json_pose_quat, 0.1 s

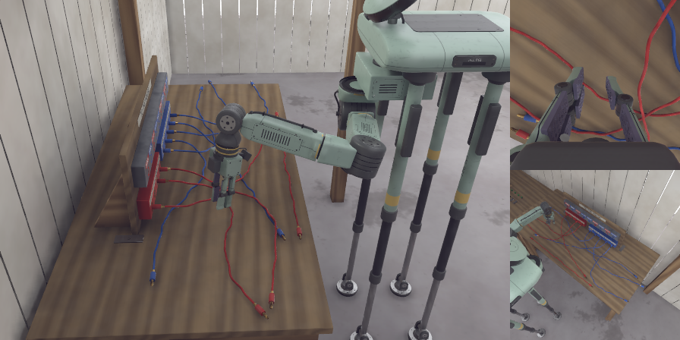R 674 306 90, 15 11 -98, 58 -81 0, 30. Base. Camera 645 1427 938, -5 -83 -56, -100 5 1
{"arm": {"position": [0.674, 0.306, 0.090], "rotation": [0.028, -0.948, -0.304, -0.087], "gripper": 0.030}, "base": [0.000, 0.000, 0.000]}

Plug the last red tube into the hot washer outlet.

{"arm": {"position": [0.617, 0.315, 0.085], "rotation": [0.038, -0.899, -0.429, -0.078]}}
